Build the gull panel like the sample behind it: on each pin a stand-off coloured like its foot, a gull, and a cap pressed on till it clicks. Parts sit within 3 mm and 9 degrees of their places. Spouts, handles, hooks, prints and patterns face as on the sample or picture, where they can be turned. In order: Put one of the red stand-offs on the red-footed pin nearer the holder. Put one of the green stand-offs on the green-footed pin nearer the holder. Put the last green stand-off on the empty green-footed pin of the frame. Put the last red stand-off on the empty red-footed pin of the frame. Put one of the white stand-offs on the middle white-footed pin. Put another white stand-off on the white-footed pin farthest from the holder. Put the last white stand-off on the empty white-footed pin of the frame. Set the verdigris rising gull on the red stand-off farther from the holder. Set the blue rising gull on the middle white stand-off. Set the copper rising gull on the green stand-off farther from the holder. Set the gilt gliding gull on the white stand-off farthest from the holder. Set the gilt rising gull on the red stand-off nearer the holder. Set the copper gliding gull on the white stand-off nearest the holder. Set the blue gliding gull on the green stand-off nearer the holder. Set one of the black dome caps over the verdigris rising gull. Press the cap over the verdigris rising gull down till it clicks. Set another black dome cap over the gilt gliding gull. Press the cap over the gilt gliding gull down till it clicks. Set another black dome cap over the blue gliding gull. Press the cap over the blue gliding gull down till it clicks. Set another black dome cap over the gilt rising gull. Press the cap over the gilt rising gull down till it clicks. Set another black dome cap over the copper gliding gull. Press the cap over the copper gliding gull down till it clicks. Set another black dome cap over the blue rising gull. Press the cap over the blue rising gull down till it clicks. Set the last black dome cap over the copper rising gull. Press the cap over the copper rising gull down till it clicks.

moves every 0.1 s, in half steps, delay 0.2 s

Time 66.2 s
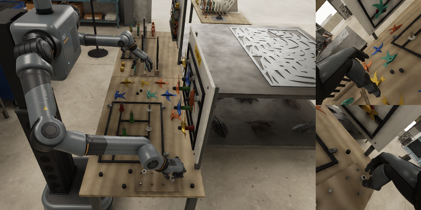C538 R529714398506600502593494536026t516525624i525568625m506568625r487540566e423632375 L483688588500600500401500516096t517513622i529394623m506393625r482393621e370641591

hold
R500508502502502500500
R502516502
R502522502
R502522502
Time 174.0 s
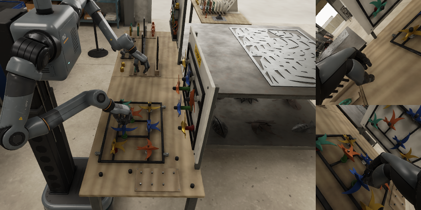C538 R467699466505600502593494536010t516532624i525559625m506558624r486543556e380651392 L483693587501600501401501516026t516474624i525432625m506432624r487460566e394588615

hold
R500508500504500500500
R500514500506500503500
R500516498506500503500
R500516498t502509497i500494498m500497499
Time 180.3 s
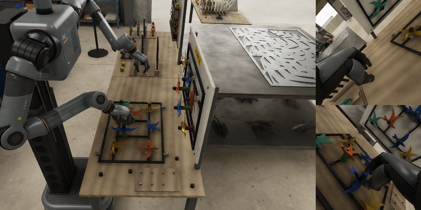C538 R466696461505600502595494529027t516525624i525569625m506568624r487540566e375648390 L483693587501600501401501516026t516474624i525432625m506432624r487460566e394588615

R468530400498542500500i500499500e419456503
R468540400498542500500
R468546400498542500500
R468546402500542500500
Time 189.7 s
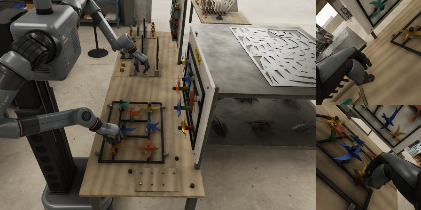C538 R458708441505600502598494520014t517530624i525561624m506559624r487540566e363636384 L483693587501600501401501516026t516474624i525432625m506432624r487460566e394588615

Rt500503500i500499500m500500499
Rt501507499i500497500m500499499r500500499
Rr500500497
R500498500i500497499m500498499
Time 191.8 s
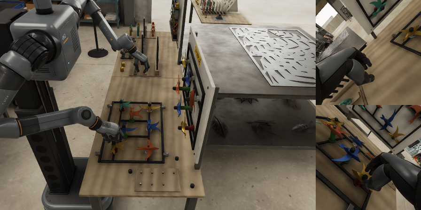C538 R459703440506600502598494520026t516525624i525568625m506567624r487540565e364634381 L483693587501600501401501516026t516474624i525432625m506432624r487460566e394588615

R582472452500494500500r500500501
R586490447500494500500e577480456
R586502445500494500500
R587510443500494500500
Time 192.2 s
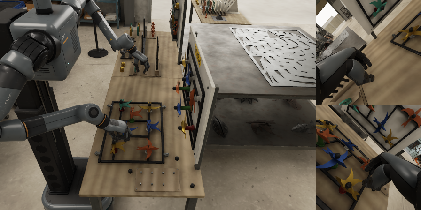C538 R475697431505600502597494523026t516526624i525568625m506568625r487540566e378630372 L483693587501600501401501516026t516474624i525432625m506432624r487460566e394588615

R587514443500494498500
R585516443500494498500
R587514443500494500500
R586514445500496500500
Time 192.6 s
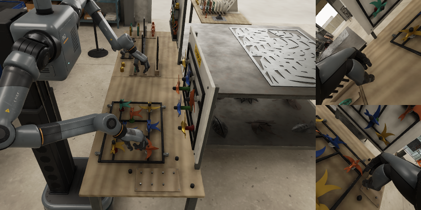C538 R491699420505600502596494527026t516526624i525568625m506568625r487540567e394627367 L483693587501600501401501516026t516474624i525432625m506432624r487460566e394588615

R586516447500496500500
R588520451500494500500
R589522453500494498500
R591526459500496498500
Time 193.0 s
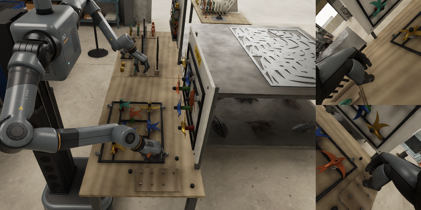C538 R513703407505600502595495531026t516526624i525568625m506568625r487540567e410625367 L483693587501600501401501516026t516474624i525432625m506432624r487460566e394588615

R590530465500496500500
R594532470
R594532472498498500500
R587530473498496500500
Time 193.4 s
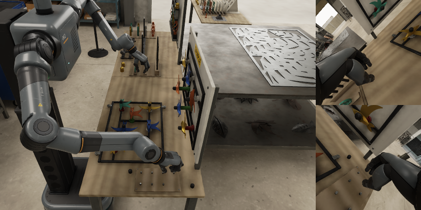C538 R533709398505600503594494534026t516526624i525568625m506568625r487540567e429625373 L483693587501600501401501516026t516474624i525432625m506432624r487460566e394588615

R579526474
R556518482500498498500
R533514489
R513508491
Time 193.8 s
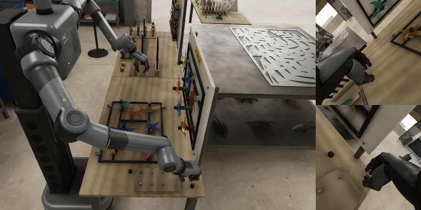C538 R550715393505600503593494536026t516526624i525568625m506568625r487540567e446628387 L483693587501600501401501516026t516474624i525432625m506432624r487460566e394588615

hold
hold
hold
R500500500
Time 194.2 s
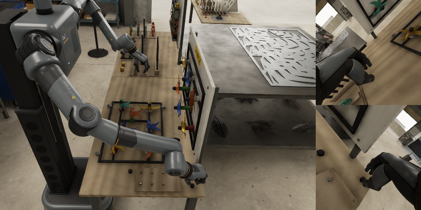C538 R551715392505600503593494536026t516526624i525568625m506568625r487540567e448629390 L483693587501600501401501516026t516474624i525432625m506432624r487460566e394588615

hold
hold
hold
R500508498
R500518498498502500500
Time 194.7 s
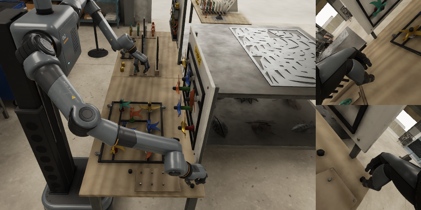C538 R551715392505600502593494536026t516526624i525568625m506568625r487540567e448629390 L483693587501600501401501516026t516474624i525432625m506432624r487460566e394588615

R500526500
R500526500
R500520500
R500512500t500503500i500497500m500497500
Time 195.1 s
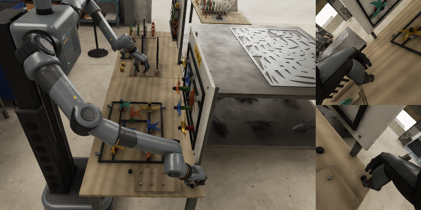C538 R551720392506600501593494535026t516526624i525568625m506568625r487540567e450631394 L483693587501600501401501516026t516474624i525432625m506432624r487460566e394588615

R500506500t500505500i500495500m500494500
R500504500
Rt500504500i500495500m500494500
Rt500504500i500495500m500494500
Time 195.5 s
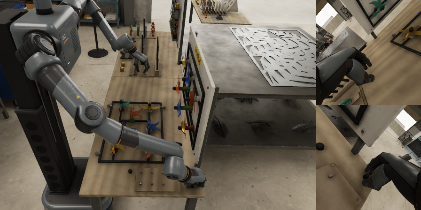C538 R551722392506600501593494535018t517529624i525564625m506563625r487540567e451632396 L483693587501600501401501516026t516474624i525432625m506432624r487460566e394588615

R500502500t500505500i500495500m500494500
Rt500503500m500494500
Ri500498499m500499499
Rt501506498i500497499m500498498r500500499
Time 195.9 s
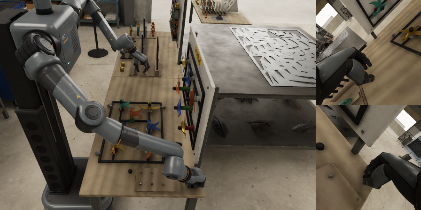C538 R551722392506600501593494535012t516531624i525560625m506558625r487540567e451632396 L483693587501600501401501516026t516474624i525432625m506432624r487460566e394588615

Rt501511496i500495498m500497497r500500497
Rt501512496i500494498m500495498
Rr500500497
Rr500500497
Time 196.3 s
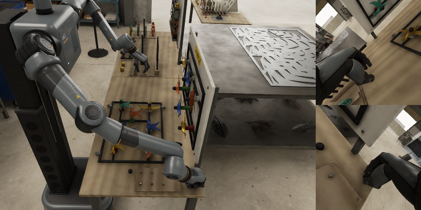C538 R551722392505600501593494535010t516532623i525560625m506557624r487540564e451632396 L483693587501600501401501516026t516474624i525432625m506432624r487460566e394588615

R500498500r500500497
R498488502r500500497
R492474503
R468470515r500501497
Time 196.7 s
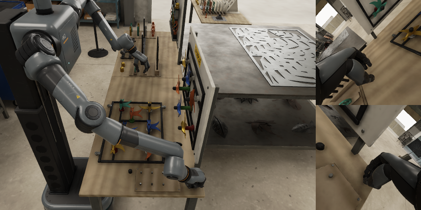C538 R551722392505600501593494535009t516533623i525560625m506557625r487540561e450631395 L483693587501600501401501516026t516474624i525432625m506432624r487460566e394588615

R442472530e438474419
R427472546e429476426
R419470558r500501498e422492441
R420468568
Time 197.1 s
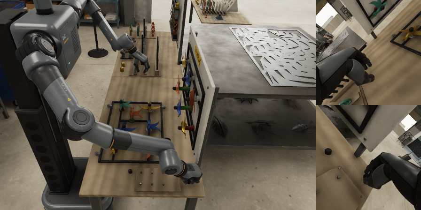C538 R541715398506600501593494536009t516533623i525560625m506557625r487541558e438627379 L483693587501600501401501516026t516474624i525432625m506432624r487460566e394588615

R424468572500502500500
R429470577
R433472577
R433476579
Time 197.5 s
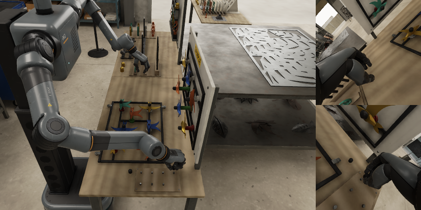C538 R526709412506600501593494535009t516533623i525560625m506557625r486542556e422630373 L483693587501600501401501516026t516474624i525432625m506432624r487460566e394588615

R431486579
R429496577
R432504569
R444510554
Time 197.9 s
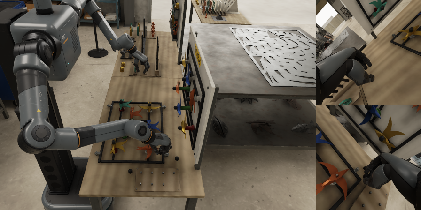C538 R511705429506600501593494535009t516533623i525560625m506557625r486542556e412635374 L483693587501600501401501516026t516474624i525432625m506432624r487460566e394588615

R462508534
R482506518
hold
R500502500
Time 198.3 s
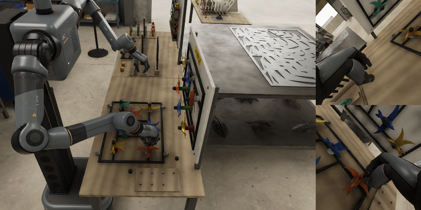C538 R501707439506600501593494535009t516533623i525560625m506557625r486542556e406640376 L483693588501600501401501516026t516474624i525432625m506432624r487460566e394588615

hold
hold
hold
R500506500
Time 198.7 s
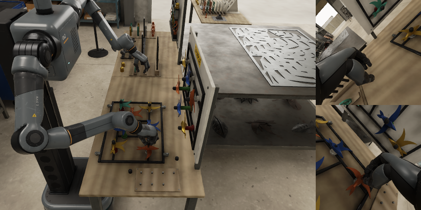C538 R501707440506600501593494535009t516533623i525560625m506557625r486542556e406640376 L483693587501600501401501516026t516474624i525432625m506432624r487460566e394588615

R498512500502500500500
R498514502
R500514500t502508498i500495498m500497498
R500514500t501503500i500498500m500499500
R500512500t500499500i500501500m500501500
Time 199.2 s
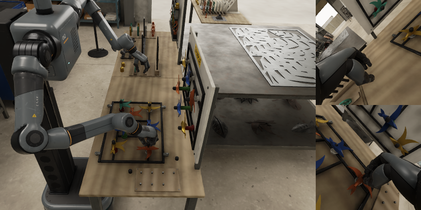C538 R500709440505600502593494535009t516533623i525560625m506557625r486542556e406641377 L483693587501600501401501516026t516474624i525432625m506432624r487460566e394588615

R500508502i500501500m500502500
R500506500t500498500i500502500m500502500
Rt500498500i500502500m500503500
Rt500497500i500504500m500503500
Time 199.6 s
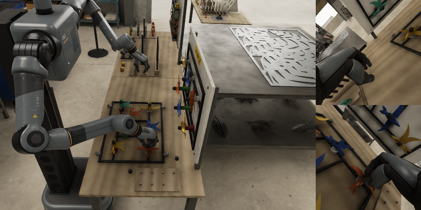C538 R500712440505600502593494535013t516531623i525562625m506559625r486542556e406642378 L483693587501600501401501516026t516474624i525432625m506432624r487460566e394588615

Ri500503500m500504500r500500501
Rt500499500m500504500r500499505
R500496500
R500484500m500502500r500499505
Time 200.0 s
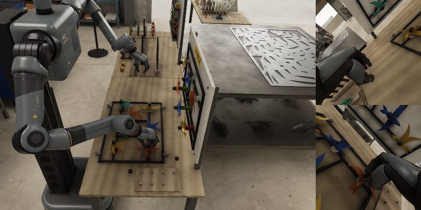C538 R500712440505600502593494535020t516528624i525565625m506563625r487542558e406642378 L483693587501600501401501516026t516474624i525432625m506432624r487460566e394588615

R500474500t501504500i500496500m500497500r500499507
R502476502t501506500i499494500m500495500
R502486502500500502500i499494500m500495500
Rt500505500i499493500m500495500r500500501
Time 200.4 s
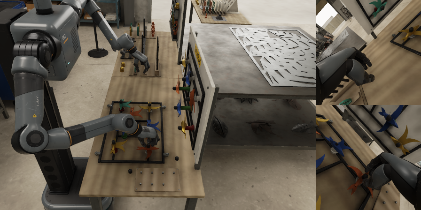C538 R500708440506600502593494535017t517530624i525564625m506563625r487540565e406641377 L483693587501600501401501516026t516474624i525432625m506432624r487460566e394588615

R502502500t500504500i499493500m500495500
R500506500t500504500i499493500m500494500
R500508500t500504500i500495499m500494500
R498514500t500504500m500495500
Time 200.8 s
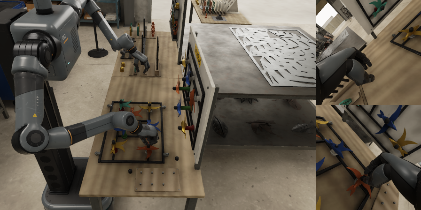C538 R501708440505600502593495535004t517536624i524556625m506557625r487540567e407640377 L483693587501600501401501516026t516474624i525432625m506432624r487460566e394588615

R500520500t500505500
R498522500t500502499i500498499m500499499
R496528500t500506498i500496499m500497498r500500498
Rr500500497
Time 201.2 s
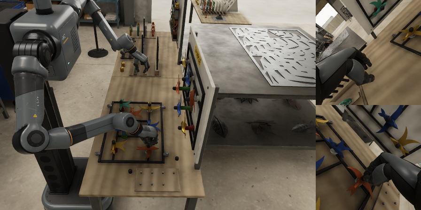C538 R501709440506600502593494535000t517538624i524552624m506552625r487540567e407641378 L483693587501600501401501516026t516474624i525432625m506432624r487460566e394588615

R498524498t501506498
R498512500t501502499i500501500m500500499r500500499e502498498
R498498500t500496500i501510501m500507500r500500501e503492494
R498494500t500491500i501512501m500511500r500500502e501494494
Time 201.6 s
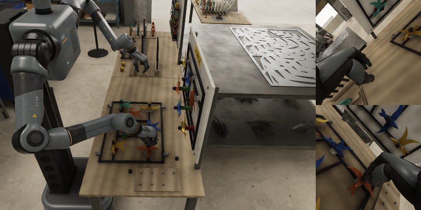C538 R501710440506600502593494535000t517538623i524551624m506552624r487540564e407641378 L482693587501600501401501516026t516474624i525432625m506432624r487460566e394588615

R500494500t500491501i501512500r500500502e500496496
Rt500494500i501506499
R498502500r500500501
R500514500m500501500
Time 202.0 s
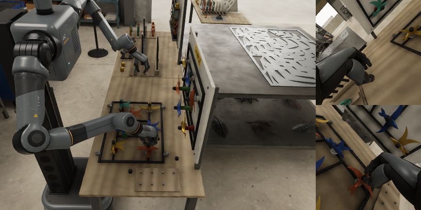C538 R501709440505600502593495535017t517530624i525564625m506563624r487540566e407640377 L483693587501600501401501516026t516474624i525432625m506432624r487460566e394588615

R500522500t500504500i500498500m500497500
R500518498t500505500i500497500m500495500
R498510498t500499500i500497500
Rt500499500i500496500m500495500
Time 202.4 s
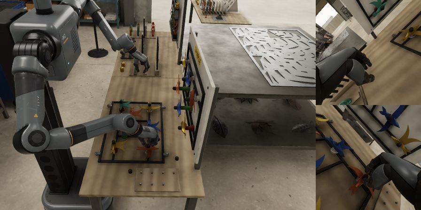C538 R501712440504600502593495535016t517530624i525563624m506562625r487540567e407641378 L483693587501600501401501516026t516474624i525432625m506432624r487460566e394588615

Ri500499501m500495500
Ri500501500m500495500
Rt500503499i500499499m500499499
Rt501508498i500497499m500499498r500500498
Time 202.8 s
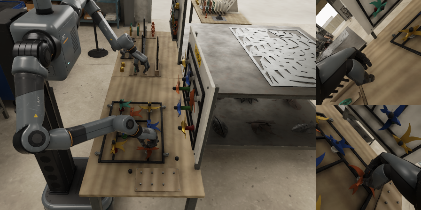C538 R501712440505600502593495535013t517530624i525561625m506556625r487540567e407642378 L483693587501600501401501516026t516474624i525432625m506432624r487460566e394588615

Rt501506499i500498500r500500497
hold
R500496500t500505499i500497499m500498499r500500497
Rt500506498i500496498m500497499r500500497
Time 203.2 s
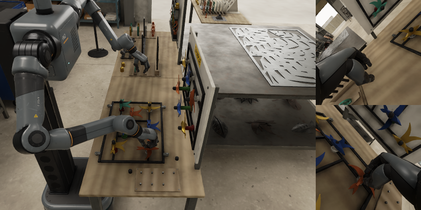C538 R500712440505600502593495535011t517532623i525561625m506557624r487540564e407642378 L483693587501600501401501516026t516474624i525432625m506432624r487460566e394588615

hold
Rt501506498i500495499r500500497
hold
Rt501505499i500497499
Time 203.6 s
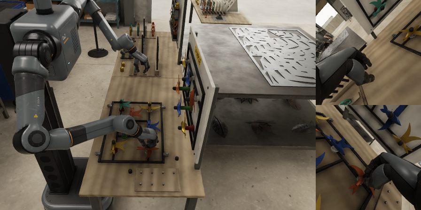C538 R501712440505600502593495535010t517532623i525561624m506556624r487540560e407641378 L483693587501600501401501516026t516474624i525432625m506432624r487460566e394588615

R500500500t500502500i500499499m500499500r500500501
R500502500t500499500i500501499m500501500
Rt500499500i500502500m500502500
Rt500498500i500502500m500503500r500500501
Rt500498500i500503500m500503500
R500498500t500495500i500505500m500507500r500500501
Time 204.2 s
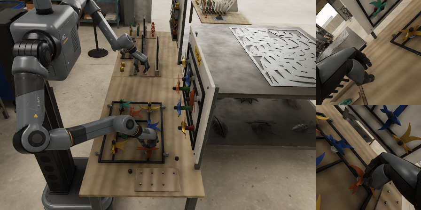C538 R501712440505600502593495535014t517530623i525563624m506558624r487540561e407642378 L483693587501600501401501516026t516474624i525432625m506432624r487460566e394588615

R500486500t500496500m500508500r500500503
R502474498m500507500r500500504
R517464490r500500504
R539466478
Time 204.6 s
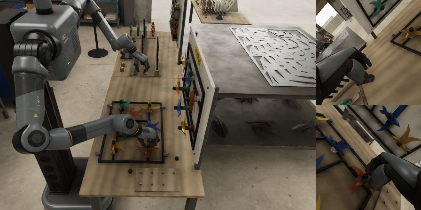C538 R501710440505600502593495535024t516526623i525567624m506566624r487540564e407640377 L483693587501600501401501516026t516474624i525432625m506432624r487460566e394588615

R565488473
R586512471r500500501
R593528476
R593534480498500498500
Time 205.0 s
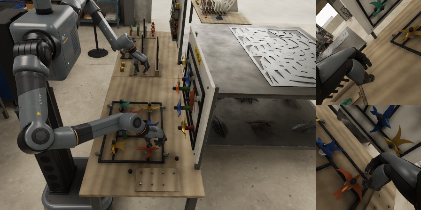C538 R513707434505600502594495535025t516526623i525567624m506567624r487540566e416638377 L483693587501600501401501516026t516474624i525432625m506432624r487460566e394588615

R586534485
R574532488500498498500
R553524492
R533516495
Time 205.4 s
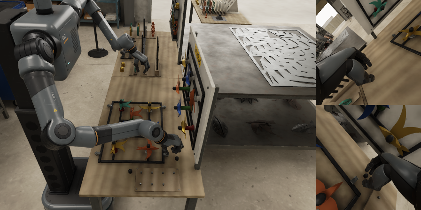C538 R532714431505600502593495536026t516525623i525567624m506568624r487540567e430639384 L483693587501600501401501516026t516474624i525432625m506432624r487460566e394588615

R512508499
hold
hold
R500500500
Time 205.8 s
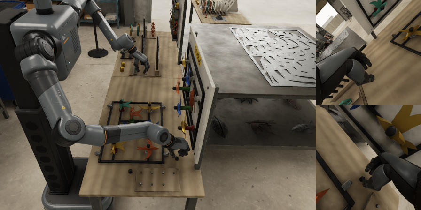C538 R536716430505600502593494536026t516525623i525567624m506568624r487540567e434639387 L483693587501600501401501516026t516474624i525432625m506432624r487460566e394588615

hold
hold
hold
hold
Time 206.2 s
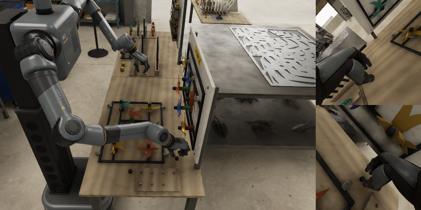C538 R537716430506600502593494536026t516525623i525567624m506568624r487540567e434639387 L483693587501600501401501516026t516474624i525432625m506432624r487460566e394588615

R498508500
R500518500500502502500
R500526500
R500526500
R498520500
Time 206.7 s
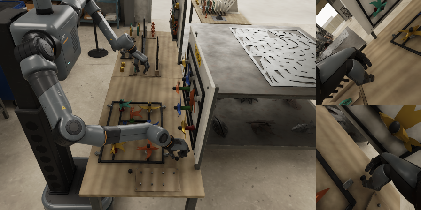C538 R537720430505600502594495535026t516525623i525567624m506568624r487540567e434641389 L483693587501600501401501516026t516474624i525432625m506432624r487460566e394588615

R500512500t500503500i500499500m500498500
R500506500t500505500i500497500m500496500
R500504498
Rt500504500i500497500m500496500
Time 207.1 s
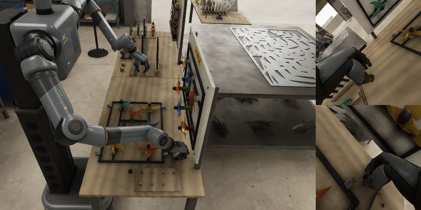C538 R537722430505600502594495535020t516528623i525566624m506565624r487540567e435642390 L483693587501600501401501516026t516474624i525432625m506432624r487460566e394588615

Rt500504500i500497500m500496500
R500502500t500504500i500497500
Rt500504500i500497500m500496500
Rt500505500i500497500m500496500
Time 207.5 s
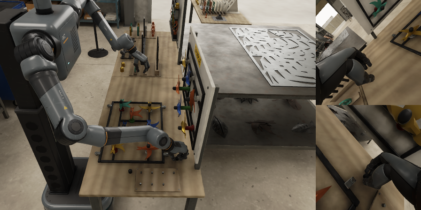C538 R536722430505600502594495535014t516531624i525563624m506561624r487540567e435642390 L483693587501600501401501516026t516474624i525432625m506432624r487460566e394588615

Rt501500500i500501501m500496501
Rt501502499i500501500m500501500
Rt501506498i500498499m500499499r500500499
Rt501510497i500495498m500498498r500500497
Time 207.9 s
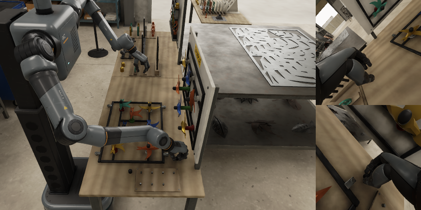C538 R536722430505600501594495535012t517532624i525563625m506558625r487540567e435642390 L483693587501600501401501516026t516474624i525432625m506432624r487460566e394588615

Rt501511497i499494498m500496498
R500500500m500496498r500500497
R498488500r500500497
R494472501r500500497
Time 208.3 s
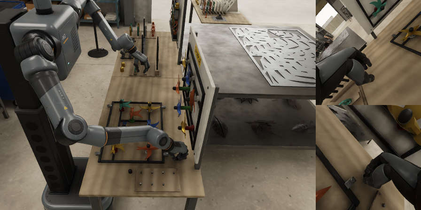C538 R536723430505600502594495535010t516534623i525563624m506558624r487540564e435642390 L483693587501600501401501516026t516474624i525432625m506432624r487460566e394588615

R475456509r500500497e477486469
R453448523e464488464
R443452546r500500497
R442464570
